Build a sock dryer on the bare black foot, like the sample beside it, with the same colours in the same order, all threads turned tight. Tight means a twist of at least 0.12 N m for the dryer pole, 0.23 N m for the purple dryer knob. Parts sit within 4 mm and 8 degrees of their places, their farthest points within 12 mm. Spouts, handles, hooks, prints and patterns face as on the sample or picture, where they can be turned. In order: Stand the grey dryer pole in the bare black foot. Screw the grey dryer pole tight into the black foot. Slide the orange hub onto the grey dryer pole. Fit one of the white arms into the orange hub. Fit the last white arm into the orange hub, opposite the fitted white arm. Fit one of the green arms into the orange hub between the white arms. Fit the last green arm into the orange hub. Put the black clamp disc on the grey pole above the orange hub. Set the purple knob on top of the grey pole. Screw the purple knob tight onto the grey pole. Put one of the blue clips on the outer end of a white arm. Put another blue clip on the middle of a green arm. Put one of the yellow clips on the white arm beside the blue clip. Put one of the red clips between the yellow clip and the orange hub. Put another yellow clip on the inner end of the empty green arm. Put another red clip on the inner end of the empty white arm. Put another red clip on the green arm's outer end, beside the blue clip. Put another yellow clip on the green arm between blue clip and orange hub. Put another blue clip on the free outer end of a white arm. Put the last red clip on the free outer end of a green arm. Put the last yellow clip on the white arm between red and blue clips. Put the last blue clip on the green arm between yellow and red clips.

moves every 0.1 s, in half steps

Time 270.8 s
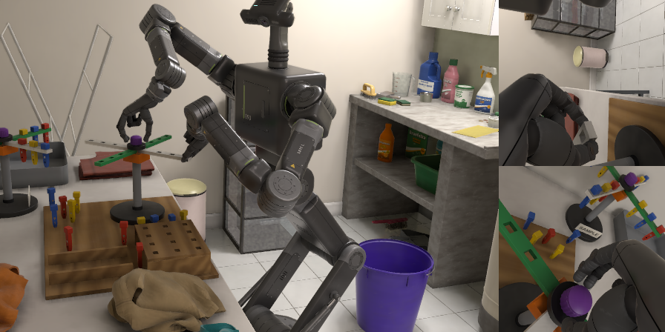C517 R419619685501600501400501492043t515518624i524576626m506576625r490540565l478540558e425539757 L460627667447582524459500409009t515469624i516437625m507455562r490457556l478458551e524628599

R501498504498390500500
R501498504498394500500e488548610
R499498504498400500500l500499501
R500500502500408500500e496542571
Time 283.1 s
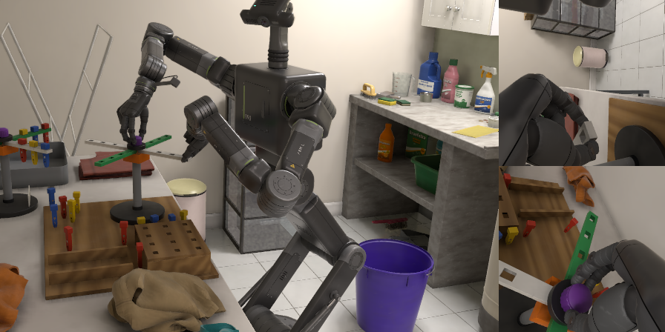C517 R419619686501600500451501413027t515528624i524569626m506570625r491540557l479540552e421554784 L460627667447582524459500409009t516469624i516437625m507455562r490457556l478458551e524628599

R500498498500594502500r499501499
R500498498500604500500l500501499
R500498498500612500500r500502499e502458390
R498498498500614500500t501513496
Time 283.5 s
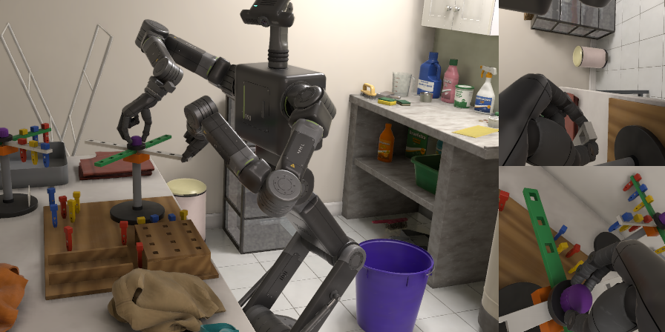C517 R419619685501600499403501474027t515527624i524568625m506570625r490542556l478542551e419551768 L460627667447582524459500409009t515470624i515438625m507455562r490457556l478458551e524628599

R500498500502614500500t501515496i498491498m500494498e516464383
R500498500502614500500t502518495m500493498e523468388
R500498500502612500500t503518495i498491498
R500498502500612500500t503515496i499493498m500495498e526486413
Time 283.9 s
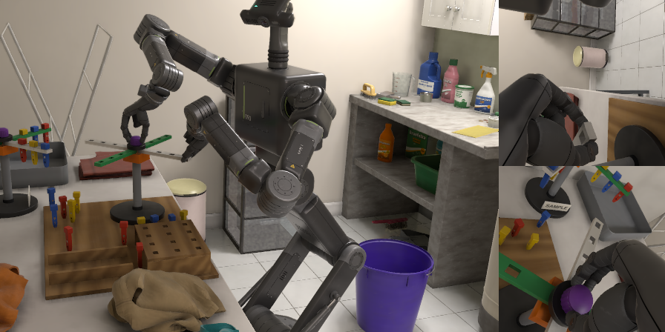C517 R419619685500600500413500550026t513527624i524568625m506569625r490543556l478542551e422546746 L460627667447582524459500409009t515470624i515438625m507455562r490457556l478458551e524628599

R500498502500614500500t504516495i498492498m500494498e532480423
R500498502500612500500t504514496i498493498m500495498e534480431
R500498502500600500500t505514496
R502498502500586500500e522492462
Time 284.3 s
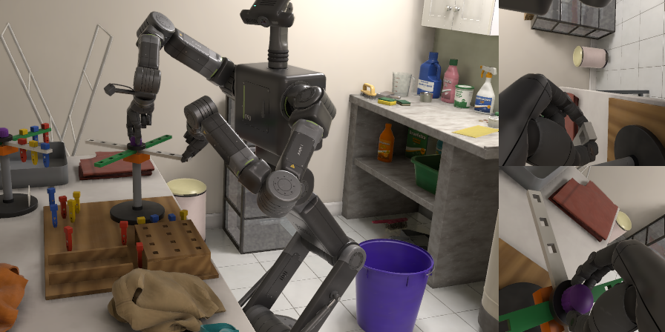C517 R418619685500600500470500595027t513527624i524568625m507570625r490543556l478542551e428543733 L460627667447582524459500409009t515470624i515438625m507455562r490457556l478458551e524628599

R501498504500576498500t506516496i498491498m499492498e553460452
R502496502500554500500t506518495i498490498e560452455
R502496500500528502500t507520494i498490497m500491497
Rt506519494i498489497m500491497
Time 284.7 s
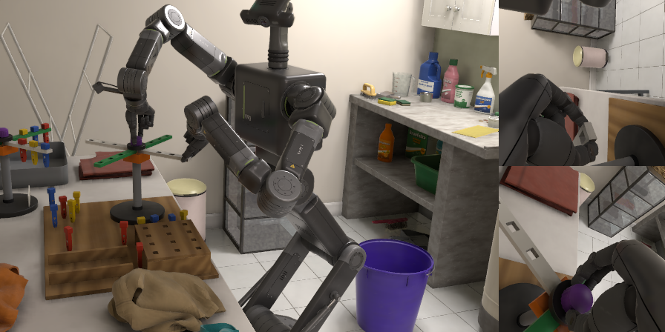C517 R418619685499600500501500600026t514528624i524568626m506570625r490543556l478542551e436536725 L460627667447582524459500409009t515470624i515438625m507455562r490457556l478458551e524628599

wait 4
R502496502
hold
hold
Rt506523492i498486496m500489496
R504496503498502500500t507535485i497480493m500483493
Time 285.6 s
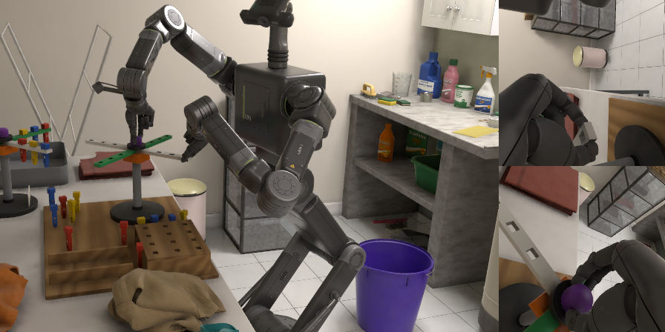C517 R418619685499600500501500600026t514528624i524568626m506570625r490543556l478542551e436537725 L460627667447582524459500409009t515470624i515438625m507455562r490457556l478458551e524628599

R504496503498510500500t508538482i497478492m499481492e512492492
R502496502500516500500t508539482i497477492m499480492e522488482
R502496502500520500500e525488478
R502496502500520500500e520492482
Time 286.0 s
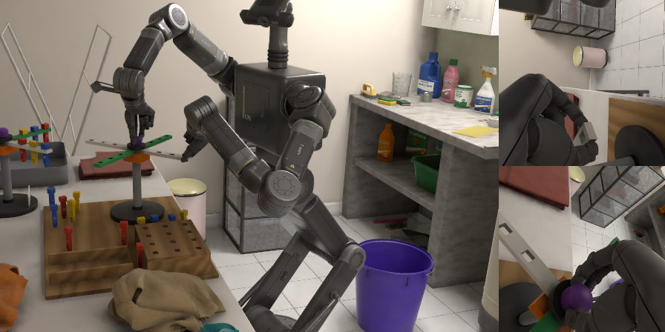C517 R418619685499600500512500599025t514528624i525568625m506569625r490543556l478542551e439535723 L460627667447582524459500409009t515470624i515438625m507455562r490457556l478458551e524628598

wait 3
Rt504521493i498488497m500490497
Rt501500500i500500501m500499500
R502496502500500498500t500499500i500501500m500501500
R502496502500494498500t500499500i500501500m500501500
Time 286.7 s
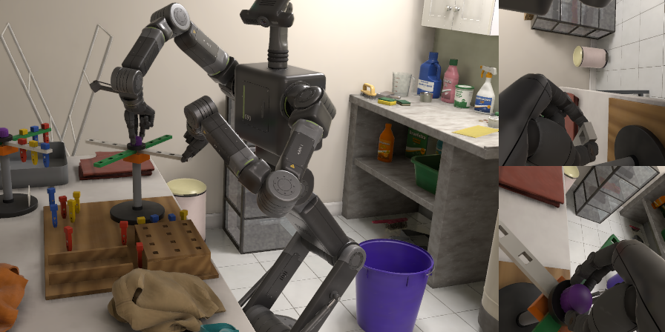C517 R418619685499600500515500599028t514527624i525569626m506570626r490543556l478542551e441534722 L460627667447582524459500409009t515470624i515438625m507455562r490457556l478458551e524628599

R502496502498474498500t500499499i500502499m500502499e485504515
R504496503498452500500t500498499i500502499m500502499e474506529
R503498505500424500500t500491500i499508499m500508499r500500503l500499503e458516547
R501498504500402500500t501492501i499506500m500506500r500499504e459514553
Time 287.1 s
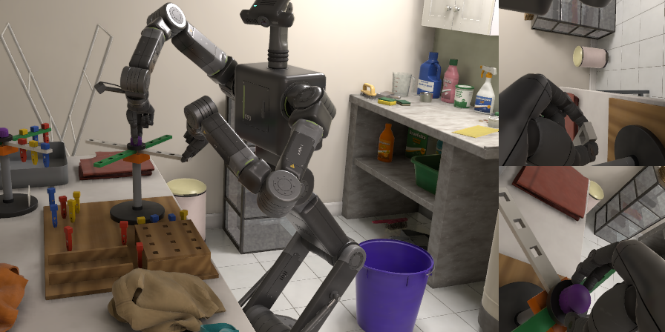C517 R419619685501600500492500600033t514524623i525571625m506573625r490543556l478542551e436535727 L460627667447582524459500409009t515470624i515438625m507455562r490457556l478458551e524628599

R500498502498390500500m500502501r500498507l501498506e461512560
R502496502498388502500i499500500
R502498502500390502500m500498500r500501503l500500503
R502498502500390502500r500500502l500500502
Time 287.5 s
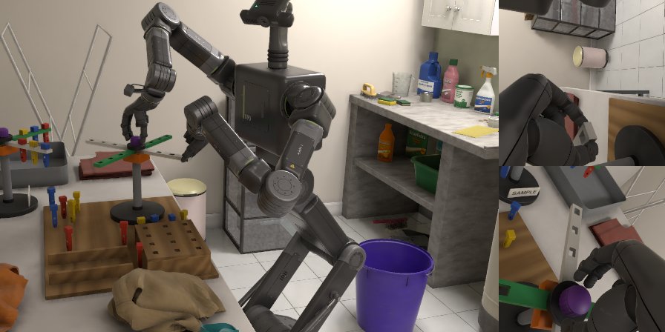C517 R419619685501600500419500558044t515517624i524577625m506577625r490541563l479539557e430536740 L460627667447582524459500409009t515470624i515438625m507455562r490457556l478458551e524628599

R502498502500390500500r500500502l500500502
R502498502498390500500e480506598
R502498502498388500500r500499501
R501498504500388500500e481530614
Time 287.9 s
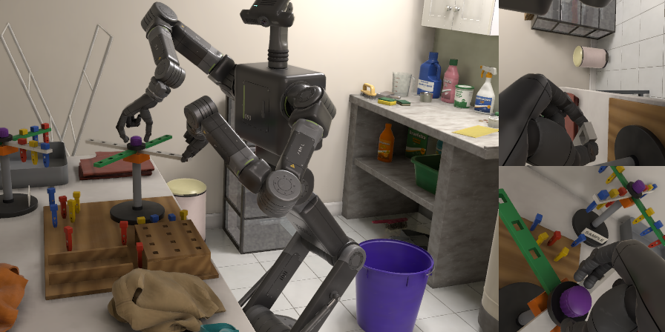C517 R419619685501600500401501484044t515517624i523576625m506576625r490541565l478539559e426537759 L460627667447582524459500409009t515470624i515438625m507455562r490457556l478458551e524628599

R501498504500390500500
R501498504498392500500e489548606
R500498502498402500500
R498498502498414502500
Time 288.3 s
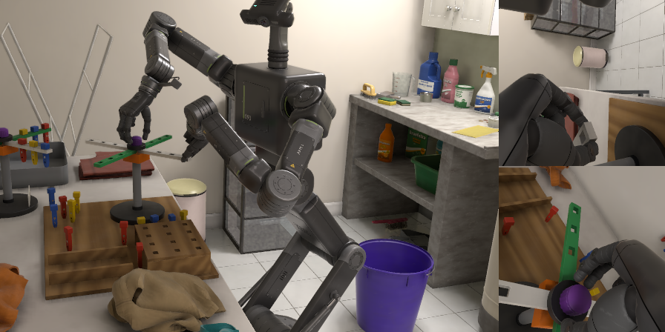C517 R419619686500600501432501426044t515517624i523576625m506576625r490540566l478539559e424546779 L460627667447582524459500409009t515470624i515438625m507455562r490457556l478458551e524628599

R498498502498428500500
R498498500498458500500
R500498500500484500500
hold
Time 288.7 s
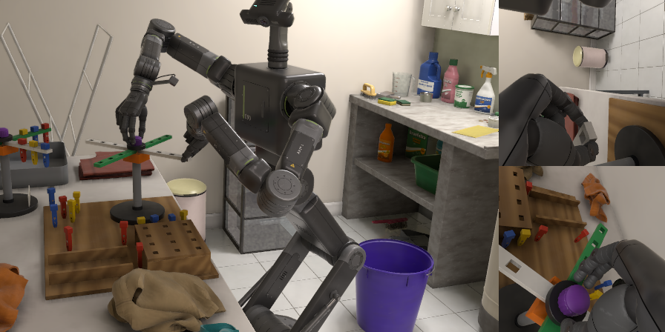C517 R418619686500600500468500405044t515517624i523576625m506576625r490540566l478539559e423551785 L460627667448582524459500409009t515470624i515438625m507455562r490457556l478458551e524628599

hold
Rt500501500m500499500
Rt500505500i500496500m500495500
R502498500500504500500t500505500e496510501
R502498500500506500500t500505500i500496500m500495500e494514501
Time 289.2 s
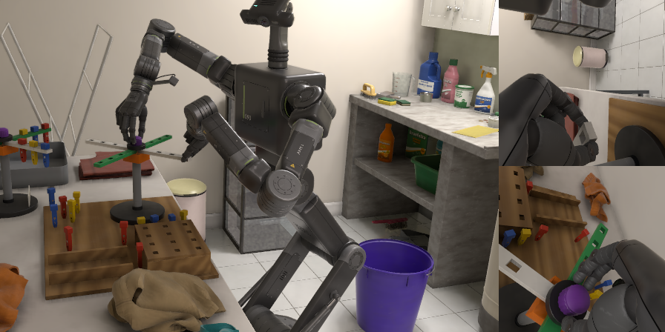C517 R419619686500600500467500406037t515521625i523573625m506572625r490540566l478539559e423552785 L460627667447582524459500409009t515470624i515438625m507455562r490457556l478458551e524628599

R502500500500512500500t500504500i500496500m500495500 Lt501488497i502510497
R502498500500518502500t500504500i500496500m500495500
R504498501500538500500t500504500i500496500m500495500
R504498501500560500500t500500499i500496500m500501500
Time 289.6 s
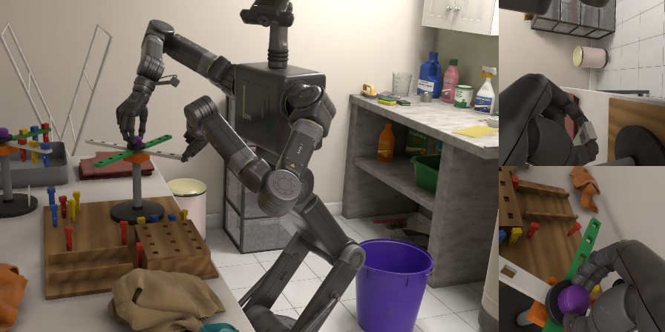C517 R418619686500600500457500410030t515524625i524569625m506569626r490540566l478539559e422551784 L460627667447582524459500409009t515470624i516437625m507455562r490457556l478458551e524628599

R504500501502584500500t501504499i500499500m500498499e493482445
R502500500502600500500t501511497i499497499m500493497r500500498l501500498
R502498500500612500500t502515497i499494498m500491497r500500497e503462393 L502498500
R502496498500616502500t503515497i499493499m499490497r500500497l501500497
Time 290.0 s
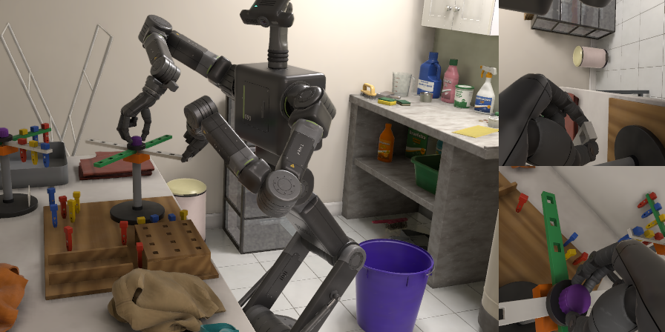C517 R419619686501600501409501459027t512526624i524568625m507568625r490540564l479539558e422546769 L460627667448582524459500409009t515470624i516437625m507455562r490457556l478458551e524628598

R502496498500618502500t505517496i499492498m499490497r500500497e516466379
R502498500500618500500t507519495i498492498m499489496r500500497l500500498
R502498500500618500500r500500497l500500498e525484395
R502498500502614500500t510518495r500500497l500500498e527488408
